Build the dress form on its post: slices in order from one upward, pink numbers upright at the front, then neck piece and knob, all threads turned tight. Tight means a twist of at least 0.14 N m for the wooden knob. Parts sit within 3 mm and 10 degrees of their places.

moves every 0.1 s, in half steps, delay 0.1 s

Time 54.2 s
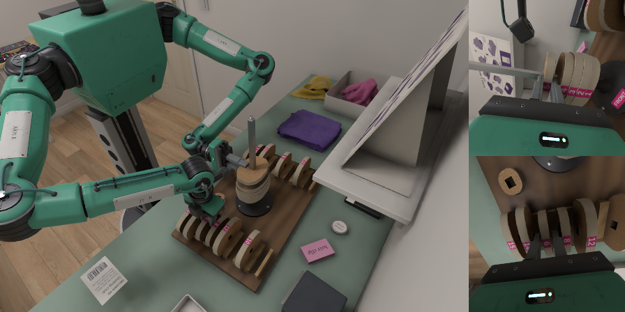C543 R471673365499600499582500442024e389596329 L503646395581500442500600500015e518610488

R499498503500500500484 L497498503500500500510
L497498503500500500506
hold
hold
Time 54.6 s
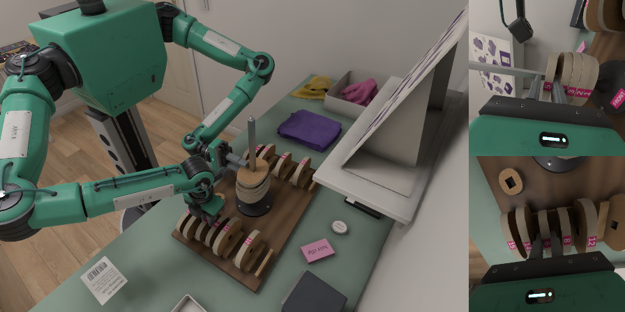C543 R471673365499600499582500442015e389596329 L503646395581500441500600500021e518610488

hold
hold
R498482501 L488496512
R498460501 L473496523
R501426502 L463496539502500504500
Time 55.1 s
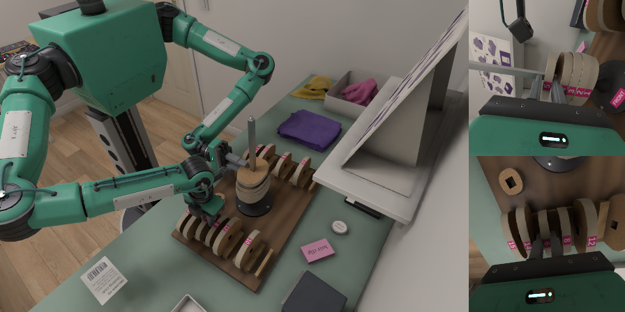C543 R471672365499600499582500442015e388596329 L502646396581500442500600501021e518610489

R499402503e501456493 L463498552507500510500
R502388504495500494500e496446491 L481498564513500518500e516506550
R506388504489500485500e491448491 L502498567519500527503e527494569
R510402502483500477500 L518498567521500530500e531482576
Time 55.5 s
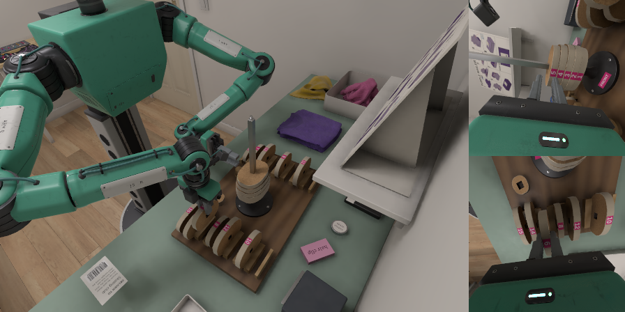C543 R471654365502600498581498442015e387587327 L496646406581509442493600506021e519612494

R512420501479500472500 L523496560521500532500e530470574
R512432503477500469500 L527498554523500531500e527466573
R512440503479500468500 L529498548523500531500e524464571
R512440503479500468500 L530498546521500532500e519462570
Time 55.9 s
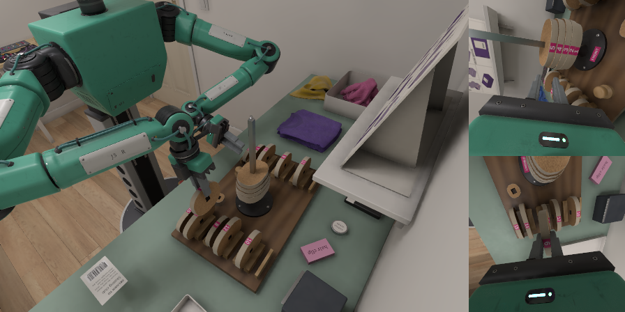C543 R474636365521597484579474444015e383579326 L500646418575536445471593521024e525607510

R512440503477500469500 L531498543521498530500e518460569
R511440504477500469500 L533498542521498530500
R511440504476500467500 L532498540521500532500
R511438504478500466500 L528498538521500532500
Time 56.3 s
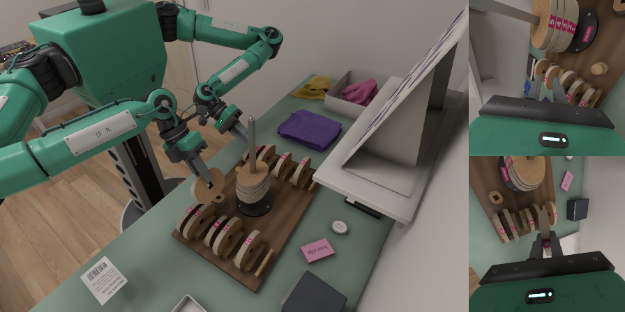C543 R477623365542585469569448451015e381575325 L507646427564560453451580535024e529599524

R511438504479500468500 L523500536521498532500
R510436502477500469500 L520504533521498532500
R509436505477500469500 L516506530523500531500
R509436505477500469500 L513508527523500531500e503474521
